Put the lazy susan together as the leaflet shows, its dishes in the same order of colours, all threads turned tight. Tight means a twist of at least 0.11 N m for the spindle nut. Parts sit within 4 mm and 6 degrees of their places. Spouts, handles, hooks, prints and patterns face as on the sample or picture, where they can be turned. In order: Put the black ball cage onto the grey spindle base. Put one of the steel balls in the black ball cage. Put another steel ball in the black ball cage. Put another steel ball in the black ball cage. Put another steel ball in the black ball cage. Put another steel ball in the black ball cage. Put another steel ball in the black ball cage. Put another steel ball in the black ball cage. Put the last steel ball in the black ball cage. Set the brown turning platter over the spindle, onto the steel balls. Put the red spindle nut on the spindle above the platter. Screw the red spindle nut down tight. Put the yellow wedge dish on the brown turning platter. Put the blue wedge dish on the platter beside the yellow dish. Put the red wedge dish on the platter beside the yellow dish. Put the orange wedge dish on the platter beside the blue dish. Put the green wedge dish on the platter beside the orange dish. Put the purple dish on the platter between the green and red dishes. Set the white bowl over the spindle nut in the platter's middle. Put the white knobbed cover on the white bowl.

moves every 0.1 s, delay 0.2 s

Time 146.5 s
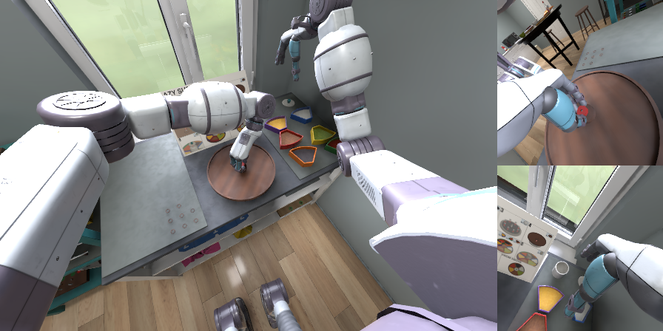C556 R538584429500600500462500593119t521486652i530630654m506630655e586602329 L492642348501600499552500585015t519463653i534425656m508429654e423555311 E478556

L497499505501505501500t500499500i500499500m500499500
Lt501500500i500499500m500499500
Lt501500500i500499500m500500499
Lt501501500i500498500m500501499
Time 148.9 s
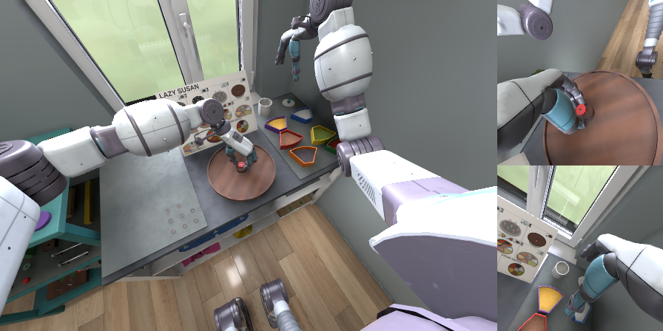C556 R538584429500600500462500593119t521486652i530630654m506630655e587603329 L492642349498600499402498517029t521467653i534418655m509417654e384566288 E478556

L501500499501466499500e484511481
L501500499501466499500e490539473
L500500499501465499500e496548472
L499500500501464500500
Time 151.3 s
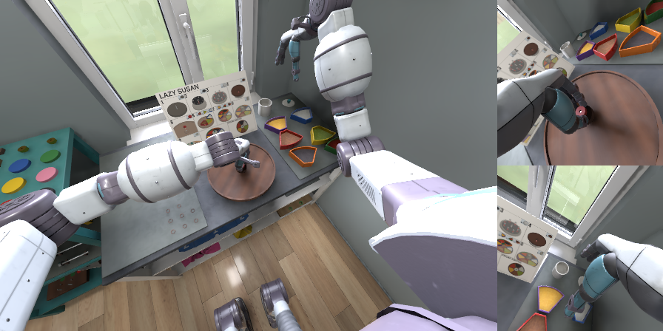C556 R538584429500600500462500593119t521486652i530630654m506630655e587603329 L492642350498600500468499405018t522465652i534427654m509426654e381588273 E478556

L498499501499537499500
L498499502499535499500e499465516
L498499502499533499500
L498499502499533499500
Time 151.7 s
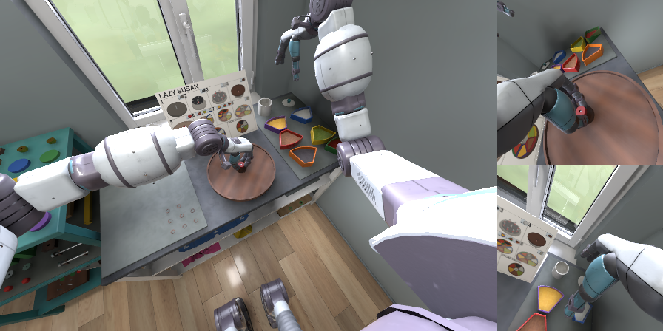C556 R538584429500600500462500593119t521486652i530630654m506630655e587602329 L492642349499600501420499439017t522464653i534427655m508426654e374573275 E478556

L498500502499535499500
L498500502499537500500e518496518
L498499502499538500500
L498500502499543501500e530500525
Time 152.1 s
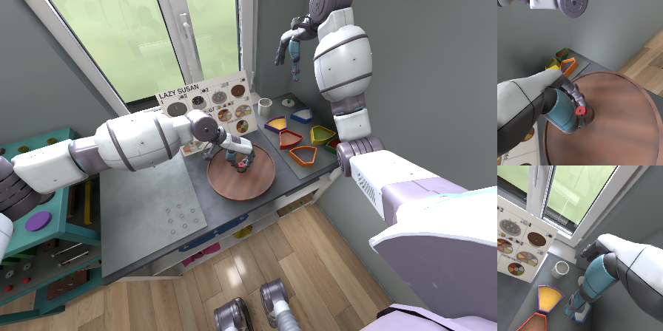C556 R538584429500600500462500593119t521486652i530630654m506630655e587603329 L492642349500600500401500484017t523464652i534427655m508427654e377567281 E478556

L498500502499549501500t499487497i497512496
L499500502500555501500e547496534
L499500502500558501500
L499499502500560501500e555487535
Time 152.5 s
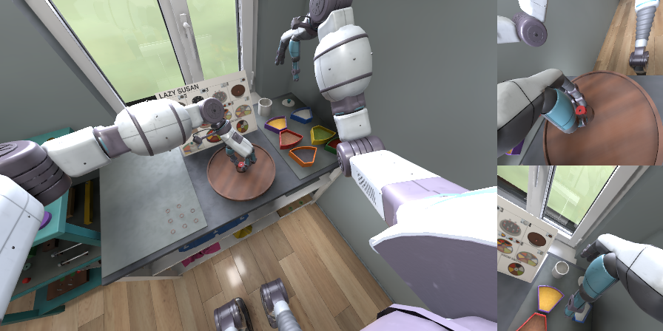C556 R538584429500600500462500593119t521486652i530630654m506630655e587603329 L492642349501600500410500544016t522463652i535426655m508426654e389567291 E478556

L499499502499560502500
L500499502500553502500e545484525
L500499502500541502500
L500499502500527502500
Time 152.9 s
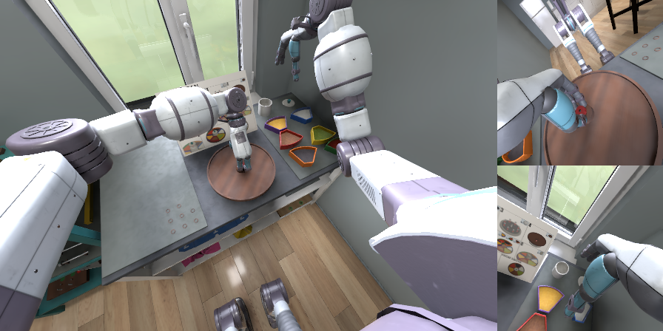C556 R538584429500600500462500593119t521486652i530630654m506630655e587603329 L492642349502600500473500596016t521463653i534426655m508425654e409564304 E478556

L499499502500514502500
hold
hold
L499498502501509501500
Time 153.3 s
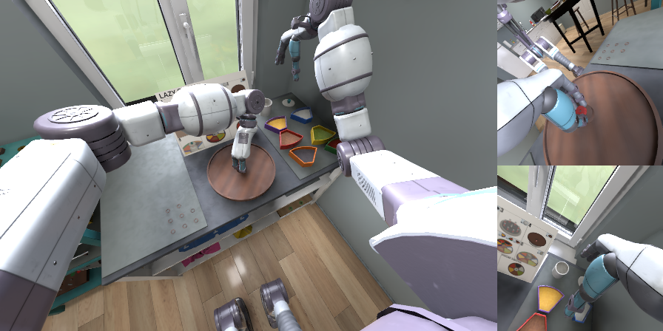C556 R538584429500600500462500593119t521486652i530630654m506630655e587602329 L492642349501600500514500599017t522463653i534426655m508426654e418561308 E478556

L498498503501517501500e509490505
L498498503501521501500t498487496i498513495
L498498503500520501500m501507497
L498498503500515500500
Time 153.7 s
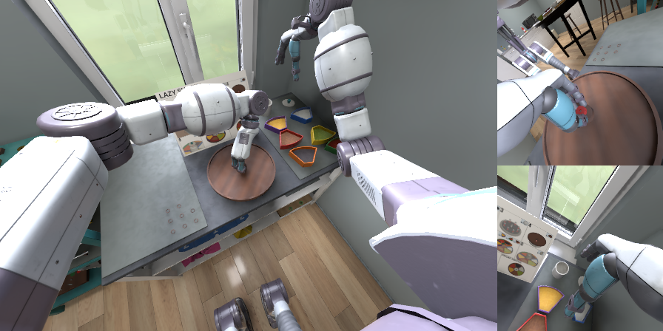C556 R538584429500600500462500593119t521486652i530630654m506630655e587602329 L492642349500600500526500597017t522463653i534426655m508426654e420559309 E478556

L498498503501508500500
hold
hold
Lt495487496
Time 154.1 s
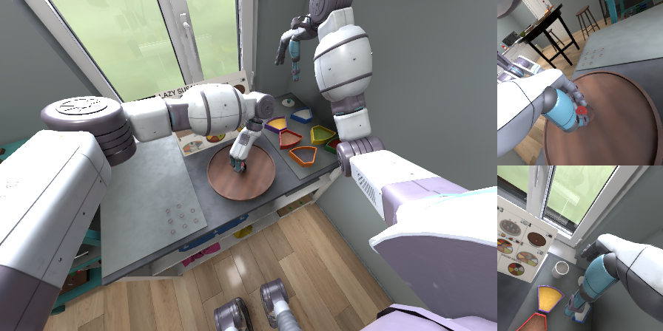C556 R538584429500600500462500593119t521486652i530630654m506630655e587603329 L492642349500600500544500590017t524463653i534426655m509426654e422558310 E478556

hold
L498498504500503501500
L498497504500509501500
L498497505500516501500e506489504
L499497504500521500500e505492503
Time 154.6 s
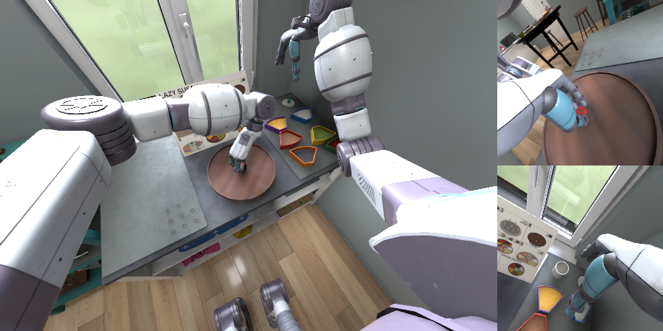C556 R538584429500600500462500593119t521486652i530630654m506630655e587603329 L492642349500600500547500588017t523464653i534427655m509425654e422557311 E478556

L500498503500521500500i498508498e503503500
L500498502501515500500
L500498502501508501500
Lt494487496
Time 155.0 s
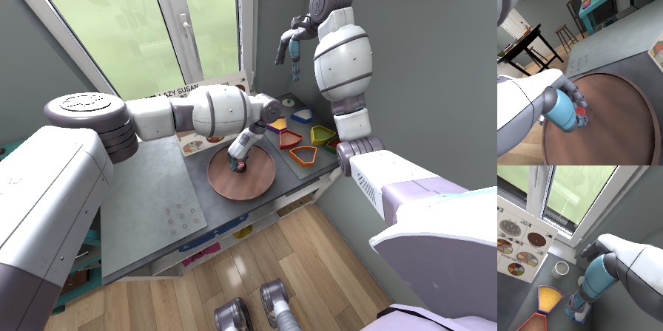C556 R538584429500600500462500593119t521486652i530630654m506630655e587603329 L491642349500600499568501573016t523463653i534430654m509424655e424556311 E478556

hold
hold
R503497499t500503501i500497501m500497500 L499498503t497493498i499504498m500504498
R508496497t500505501i500495501m500495500 Lt501500500i500501500m500501500
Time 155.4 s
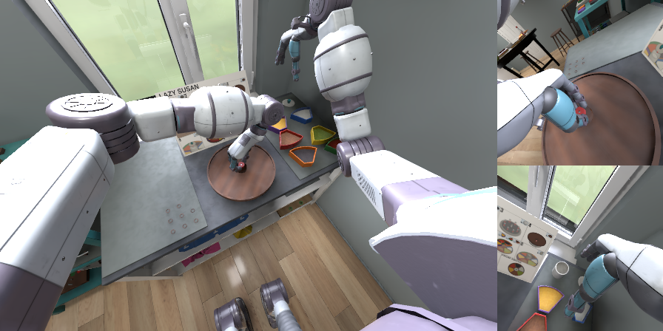C556 R538584429500600500462500593119t521486652i530630654m506630655e587603329 L491642349499600500571501571016t523463653i534429655m509424655e424557311 E478556

R519502494m500495500 L499497503t500501500i500499500m500499500
R529513490500499500500t500507502i500496501
R538523486t499500500i500500499 L499498503t500501500i500499500m500500499
R541530484t500499500i500501500 L500497502t500501500m500500499
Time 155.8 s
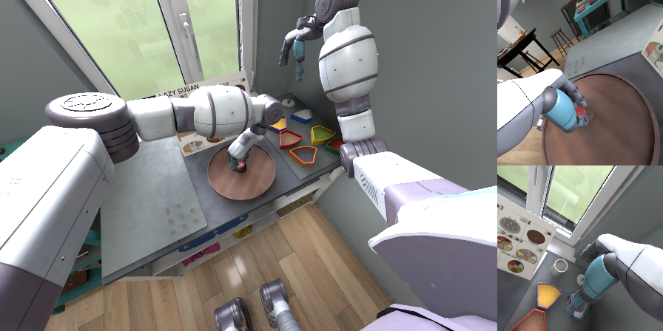C556 R543584427500600500462500593113t522491653i530624655m506626654e589603328 L491642350499600500571501571019t524465653i534428655m509421656e425556311 E478556

R543534484 L500492501t500505500i500495500m500497499
R542534484i500501500e524519467 L501487500t499508500i500488500m500493499e499487502
R542535484499499500500i500499500e522518466 L501484500t498510500i500486500m501489499e500478504
R541535484e521516466 L500485500500498500500i500487500m500493500e500481503
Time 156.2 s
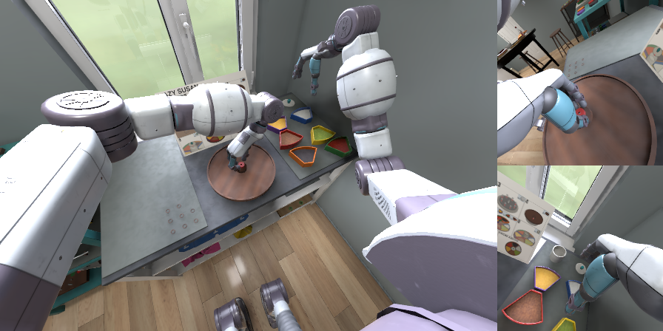C556 R560597421500600500462500592114t521491653i530626655m506625654e601610315 L491639350499600500571500570025t523467653i534426655m509419655e424555311 E478556

R541537485 L500490500500492500500t499503500e499492501
R538539486 L499495500499485500500t499500500e498493500
R535542487500499500500 L496497501500478499500t500498500e495490500
R531544488 L492496502500474499500e487494497
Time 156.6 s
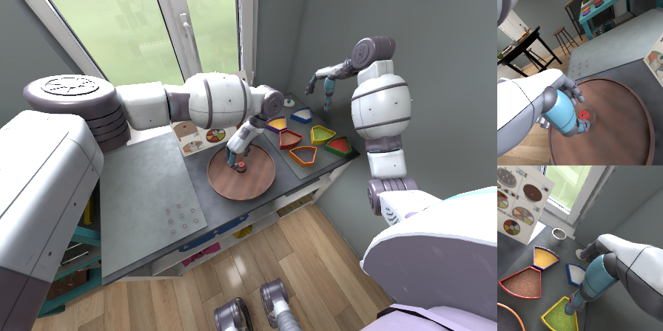C556 R577612414500600500461500592114t521491653i530624655m506625654e610617301 L491634350499600501566500575044t522475653i534411655m509410655e423549312 E478556

R526548490 L488496501500472500500e481503494
R520549492 L485496501499471500500e478506492
R514545495500499499500 L482494502500471499500e472504489
R508538497 L478494502500471499500e468503487
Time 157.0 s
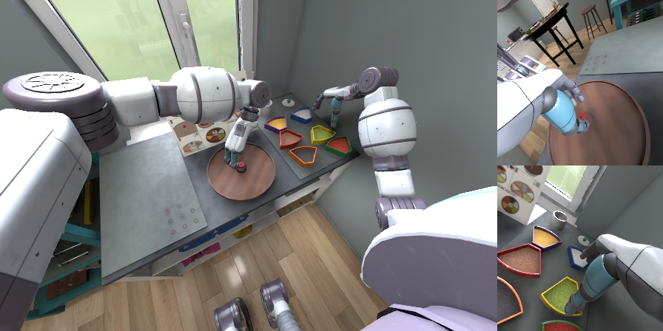C556 R590631410499600500460499592114t521491653i530624655m506625654e614623287 L487633350499600501533500594042t522473653i534411655m509410655e419547311 E478556

R503526498 L474494502500471499500e465503485
R501515499 L471493503500471500500e463502483
R500506500 L467492503500471500500e460500480
R499503500 L465492502500471499500e458499477
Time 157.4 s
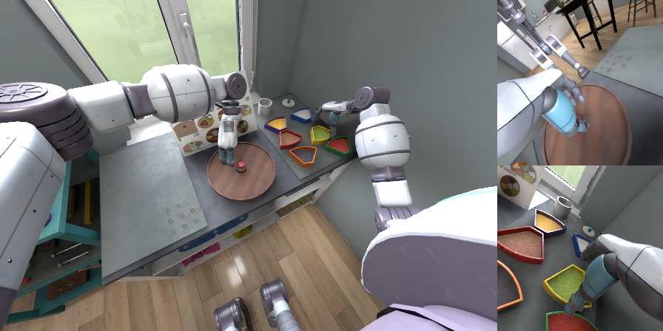C556 R593645409500600500459500591114t521491653i530624655m506625654e614627280 L478630351499600500492500600042t522473653i534411655m509410655e406548306 E478556

R499500500 L461491503500471499500e457504472
L458491503500471499500
L456492503500472499500
L457492503500475499500
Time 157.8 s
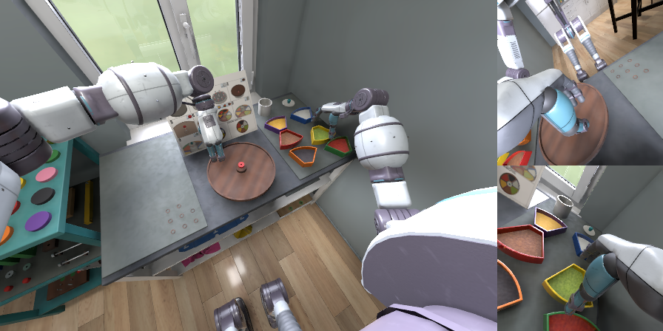C556 R593646409500600500459500591114t521491653i530624655m506625654e613628280 L463626352499600500451500587042t522473653i534411655m509410655e389549297 E478556

L466493503500480500500e472496476
L475495502500484500500e479495482
L477495502500485500500e481496483
L472495502500484500500e480498480
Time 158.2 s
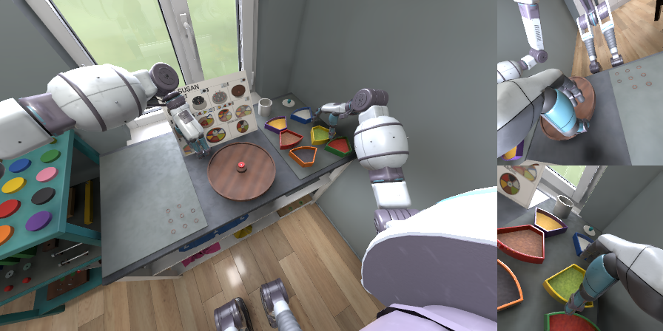C556 R593646409500600500459500591114t521491653i530624655m506625654e614627280 L448623354499600500425500566042t522473653i534411655m509410655e375549284 E478556

L464492503500479500500e476495474
L457492503500475500500e472494467
L455492503500472500500e471494464
R500500500 L458492503501471499500e473494465
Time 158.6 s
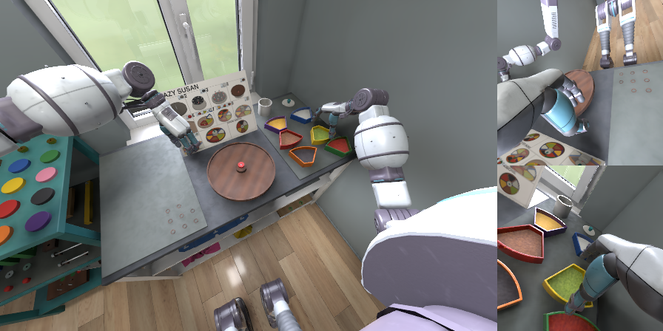C556 R593646409500600500459500591114t521491653i530624655m506625654e613627280 L435621355499600499410500543042t522473653i534411655m509410655e366547276 E478556

L462492503501471500500
L464493503501471500500
L469495503501471500500
L472496502501471500500e483492470
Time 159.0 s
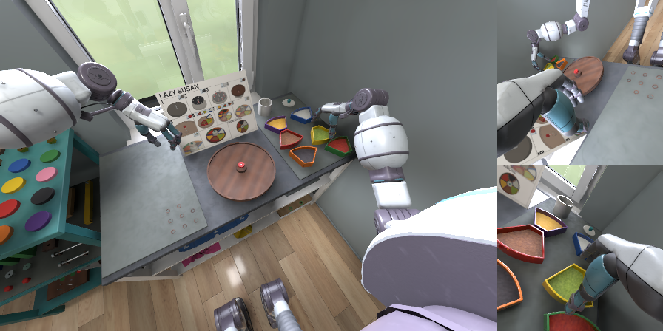C556 R593646409500600500459500591114t521491653i530624655m506625654e613627280 L418617356500600499400500503042t522473653i534411655m509410655e355544261 E478556

L477496501500471500500e485489472
L479496501501471500500e486489472
L484498501501472500500e488490474
L487498501501472500500e490489477
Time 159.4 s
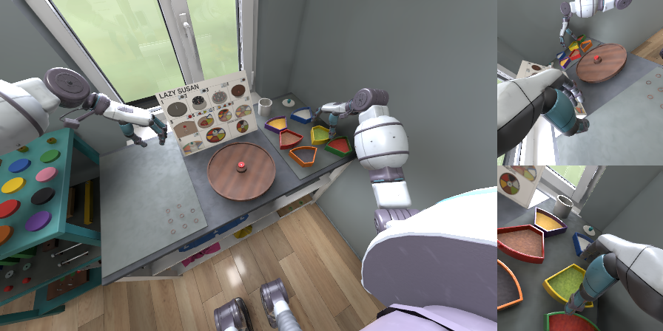C556 R593646409500600500459500591114t521491653i530624655m506625654e614627280 L407615357500600498408500461042t522473653i534411655m509410655e348541248 E478556

L492499501501473500500e492488480
L495501500501476500500e494488485
L498500500501483500500e496490490
L500501499501490500500
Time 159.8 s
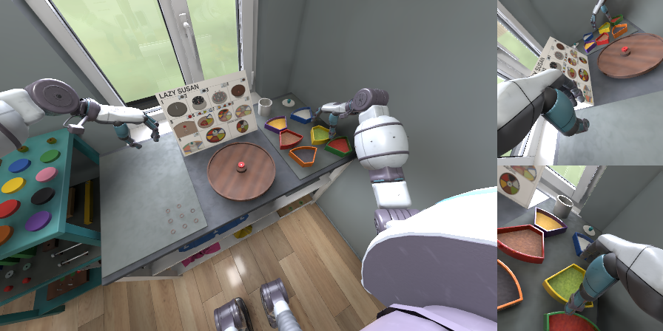C556 R593646409500600500459500591114t521491653i530624655m506625654e614627280 L402615358501600499430500428042t522473653i534411655m509410655e343537239 E478556

L500500500501495500500
hold
hold
hold
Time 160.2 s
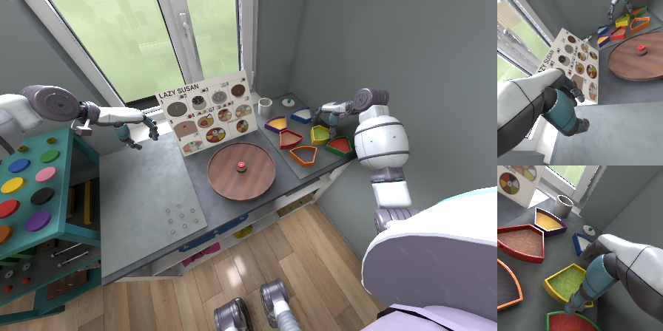C556 R593646408500600500459500591114t521491653i530624655m506625654e614627280 L401615357501600500441501419042t522473653i534411655m509410655e342534236 E478556

R501499498497500499500
R503498494494501498500
R507498485492501497500
R509500477491501496500
R508501479492501496500
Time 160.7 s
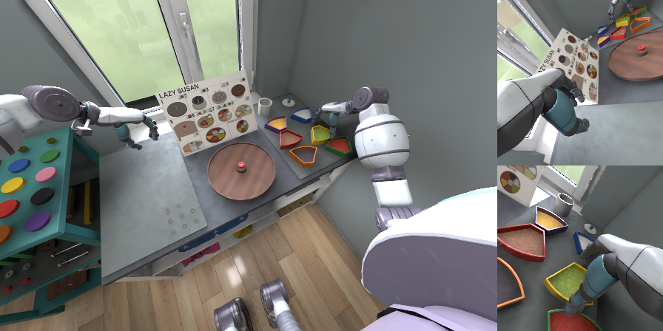C556 R594646407501600496460504591114t521491653i530625655m506625654e615626281 L401615357501600500441501419042t522473653i534411655m509410655e342534236 E478556

R505503487493501497500
R502507495495500498500
R500512499 L500500501
R499511502
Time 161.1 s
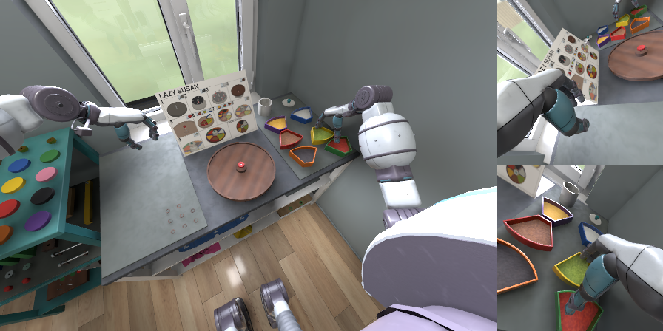C556 R597646399506599485461516591114t521491653i530625655m506625654e619624279 L401615357501600500441501419042t522473653i534411655m509410655e342534236 E478556

R498508505
R497503508
R495501510
R495501511
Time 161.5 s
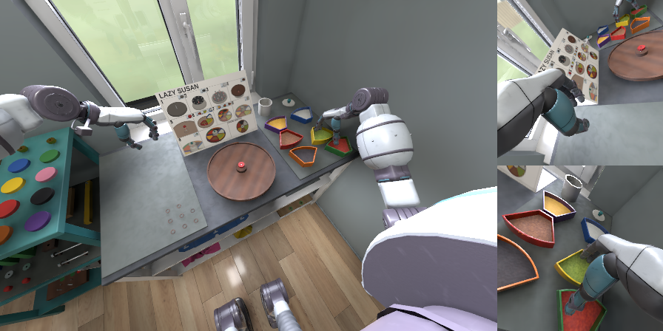C556 R597650399507598483461518590113t521491653i530625655m506624655e618624280 L402615357501600500441501420042t522473653i534411655m509410655e342534236 E478556

R495501512m500502500
R496500509
R498499505m500503500
hold
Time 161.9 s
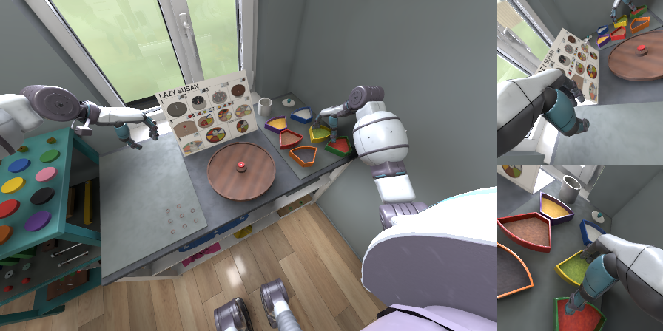C556 R595650404507598483461518590113t521491653i530625655m506623655e617623284 L402615357501600500441501420042t522473653i534411655m509410655e342534236 E478556

hold
hold
R500495500m500502499
R499490500
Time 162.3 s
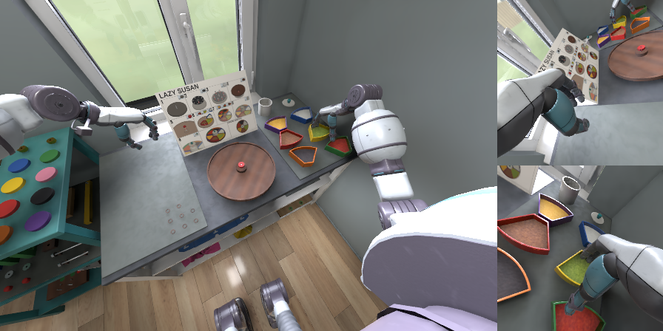C556 R594650405507598483461518590114t521491653i530625655m506625655e616623285 L402615357501600500441501420042t522473653i534411655m509410655e342534236 E478556

R499487502503500501500m500500499
R499490504506500503500m500499500e495504496
R496496511508500504500m500498501
R493501516509500504500 L500500500
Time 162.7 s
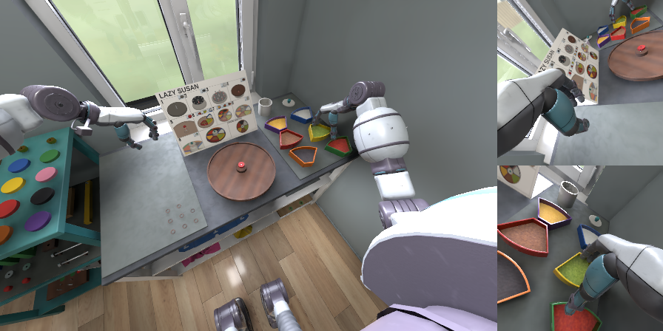C556 R594646406506599486461515591114t521491653i530625655m506626654e617623285 L402615357501600500441501420042t522473653i534411655m509410655e342534236 E478556

R494504514508500503500
R497504507506500502500
R499503502504500502500
hold
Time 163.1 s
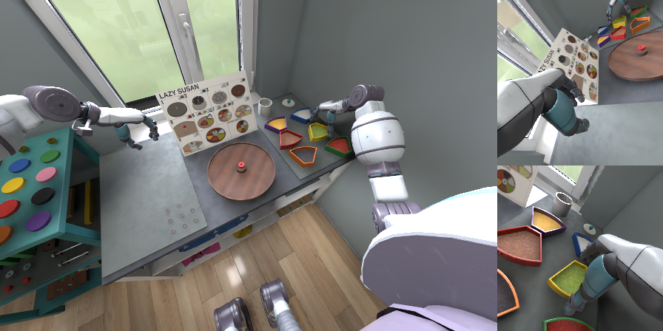C556 R591647411501600497461503592113t521491653i530625655m506625655e613626284 L401615357501600500441501420042t522473653i534411655m509410655e342534236 E478556

hold
hold
hold
hold
hold
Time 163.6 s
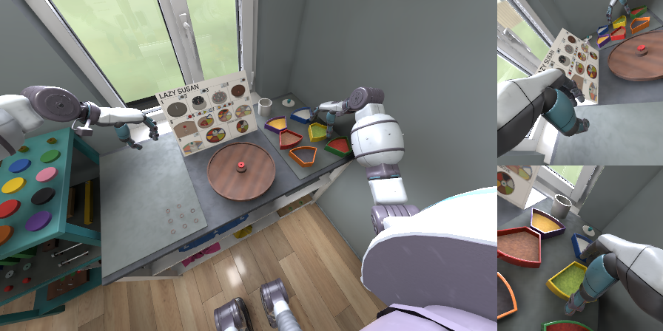C556 R591647412499600500461500592113t521491653i530625655m506625655e612627283 L401615358501600500441501420042t522473653i534411655m509410655e342534236 E478556

R501503501500498500500
R501505502500496500500
R501508503501494500500
R501509503501495500500
R501512502500497499500
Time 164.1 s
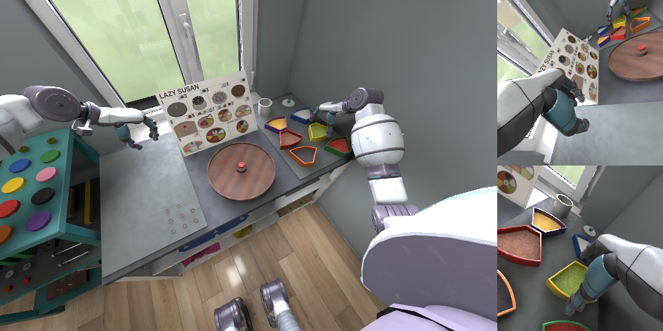C556 R591648412500600500458500591113t521491653i530625655m506625655e612627283 L401615358501600500441501420042t522473653i534411655m509410655e342534236 E478556

R500513501t500501500i500498500m500499500
R500513500t500504500i500495500m500496500
R500509500t500504500
R500505500t500504500i500496500m500496500
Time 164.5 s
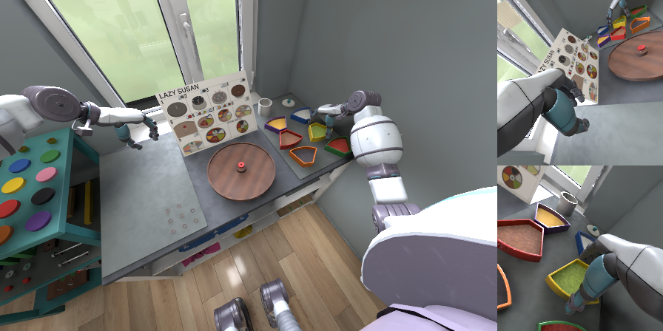C556 R592653413500600500454500589113t521491653i530624655m506624655e612626283 L401615358501600500441501420042t522473653i534411655m509410655e342534236 E478556

Rt500504500i500495500m500496500
Rt500504500m500496500
Rt500504500i500496500m500495500
Rt500499500i500501500m500495500
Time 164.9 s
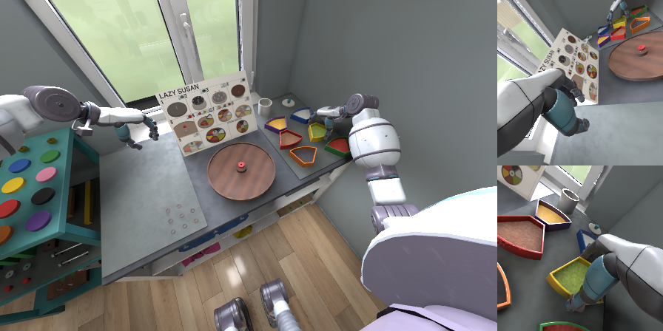C556 R592655413500600500454500589102t522497653i530618655m506620655e612627283 L401615358501600500441501420042t522473653i534411655m509410655e342534236 E478556

Rm500500499
Rt500508501i500495501m500499500
Rt500518501i500488501m500496500
Rt501524501i500484501m500493500
Rm500492500
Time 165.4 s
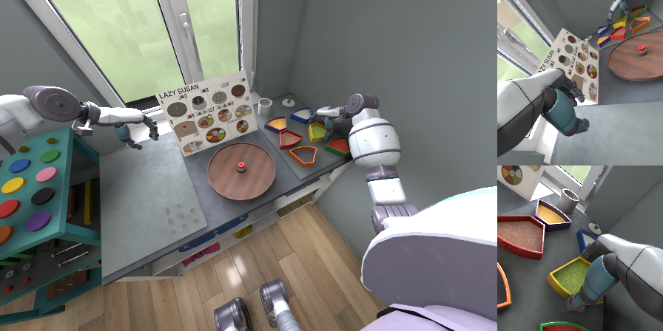C556 R592655413500600500454500589098t522498654i530616655m506617654e612627283 L401615358501600500441501420042t522473653i534411655m509410655e342534236 E478556

R500499500m500492500
R500495500500499500500
R499489499500497500500
R495480496500492500500t500522501
R489474491500486500500
R479470482500482500500e509494503
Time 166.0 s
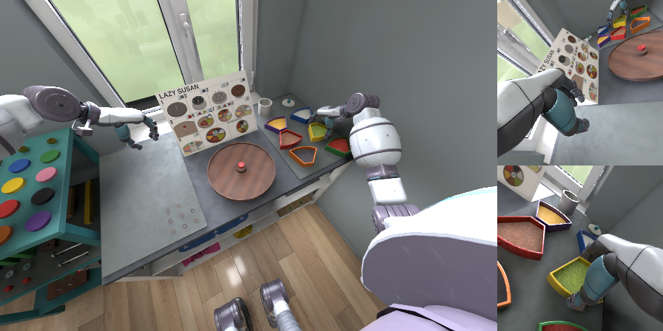C556 R592654413500600500452500588095t522500654i530615655m506616655e613626283 L401615357501600500441501420042t522473653i534411655m509410655e342534236 E478556

R468472473500480500500e506498498
R461477467500481500500e504501493
R459481465500484500500e502502491
R458486464499486500500e499505490
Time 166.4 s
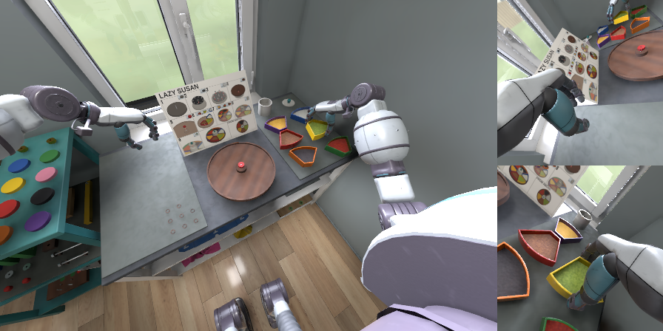C556 R583643406501600501433500574095t521500654i530615655m506616655e616624283 L401615357501600500441501420042t522473653i534411655m509410655e342534236 E478556

R457489464499488501500
R457491464499489501500
R456492464499490501500
R456493464499490500500e492509491
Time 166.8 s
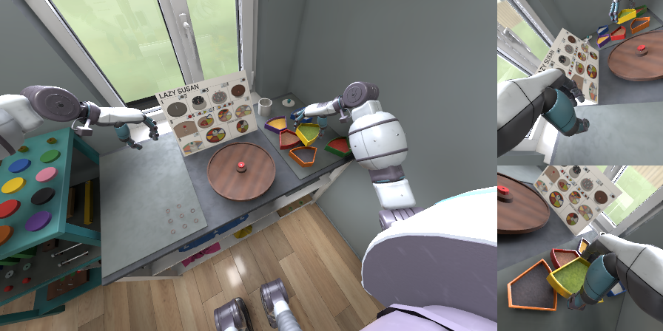C556 R566637391501600502419500559095t521500654i530615655m506616655e616626279 L401615357501600500441501420042t522473653i534411655m509410655e342534236 E478556

R456494463499491500500
R456494463500491501500
R456495463500491501500
R457496463499490501500e489509496
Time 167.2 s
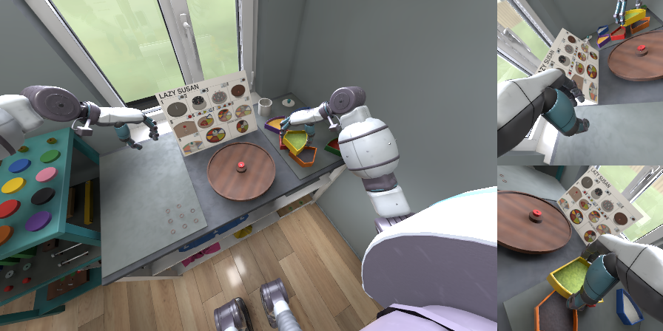C556 R549634376501600502412500547095t521500654i530615655m506616655e614629275 L401615358501600500441501420042t522473653i534411655m509410655e342534236 E478556

R457496464499489500500e487508499
R456496464500487500500e487507501
R458497465500485500500e488505503
R466500471499484501500
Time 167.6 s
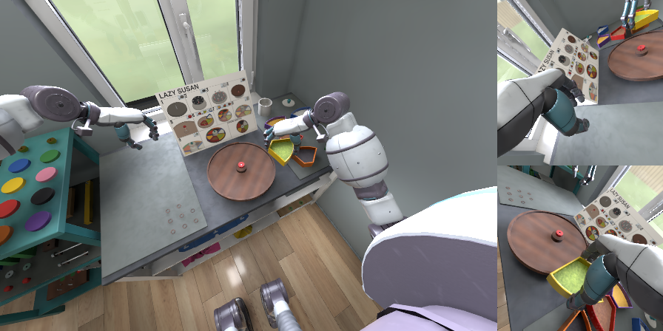C556 R531633361500600502406500534095t521500654i530615655m506616655e610632273 L401615357501600500441501420042t522473653i534411655m509410655e342534236 E478556

R475501479499484501500
R486502489499488501500t502522501
R494502495500492501500
hold
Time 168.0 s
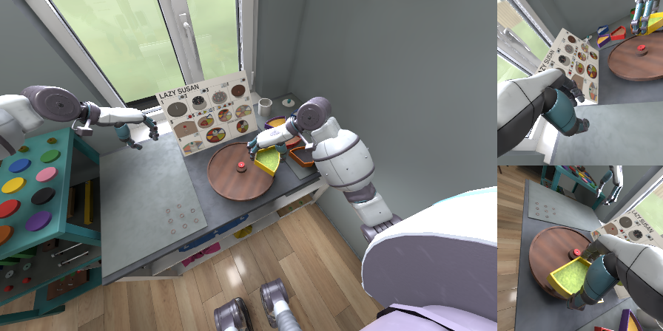C556 R516633349500600503401500513095t521500654i530615655m506616655e606633275 L401615358501600500441501419042t522473653i534411655m509410655e342534236 E478556

R500500500500498500500
hold
hold
hold
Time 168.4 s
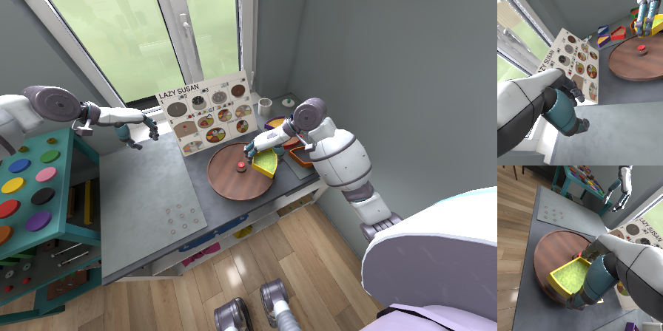C556 R515633348499600503400499505095t522500654i530615655m506616655e606633276 L401615358501600500441501420042t522473653i534411655m509410655e342534236 E478556

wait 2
R497499500499500500500
R495500500499500501500
R496501500
R498502500
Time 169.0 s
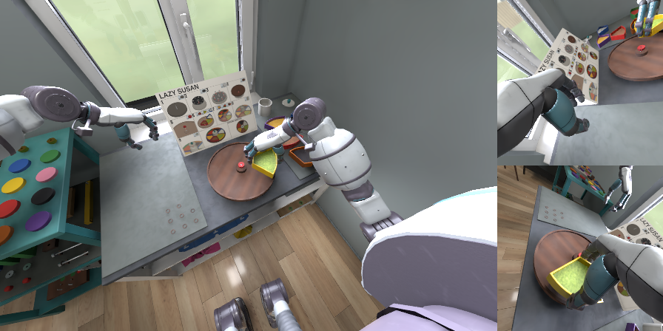C556 R514633348499600502400499505095t522500654i530615655m506616655e606633277 L401615358501600500441501420042t522473653i534411655m509410655e342534236 E478556

R499506500
R499510500
R500513500
R500512500
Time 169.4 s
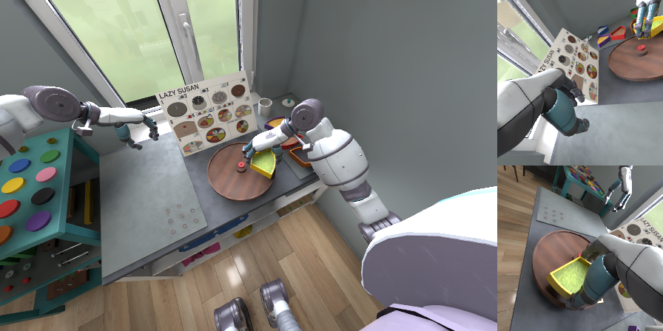C556 R513635348498600502400498505095t522500654i530615655m506616655e605633276 L401615358501600500441501420042t522473653i534411655m509410655e342534236 E478556

R500511500e498504493
R500510499
R500508499
R501506500
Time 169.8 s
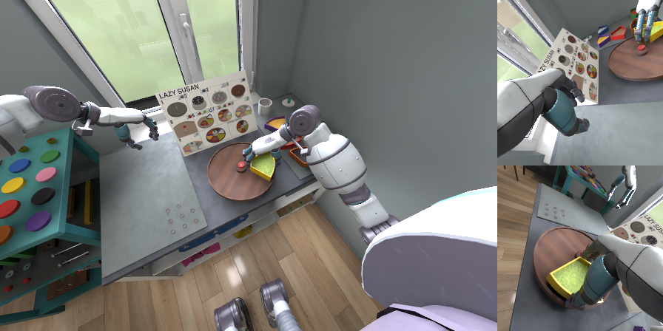C556 R513640348498600502400498505095t522500654i530615655m506616655e605634273 L401615358501600500441501420042t522473653i534411655m509410655e342534236 E478556

R501505500
R501505500t500522501
hold
hold
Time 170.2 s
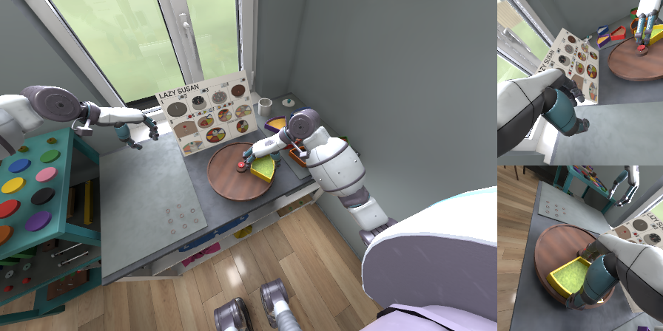C556 R513644348498600502400498505095t522500654i530615655m506616655e605635271 L401615357501600500441501420042t522473653i534411655m509410655e342534236 E478556

hold
R500500500
R500501500
hold
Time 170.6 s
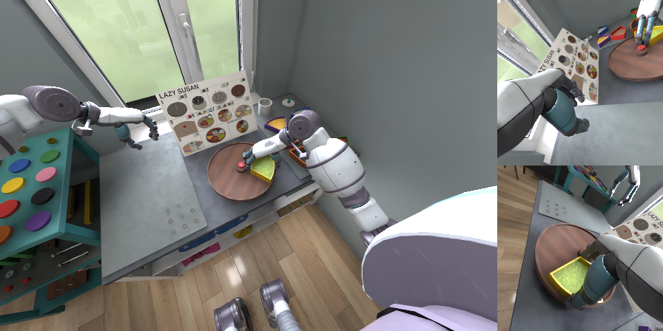C556 R513644348498600502400498505095t522500654i530615655m506616655e606635271 L401615357501600500441501420042t522473653i534411655m509410655e342534236 E478556

hold
hold
R500501500t500516501i499489501m500494500
R500500500t500505500i500496500m500498500
